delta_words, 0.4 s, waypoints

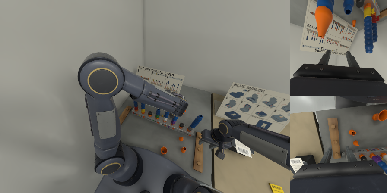R 340 588 154, 0 100 0, -92 0 40, 45. L 105 460 423, -15 55 82, -98 0 -18, 52. Base. Camera 742, 0 75 66, 100 0 0

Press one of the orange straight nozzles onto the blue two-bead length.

R right 6 down 2 near 2 tipaway 0 L left 64 down 26 away 69 tipnear 24 ccw 11 tipright 7 B500500500
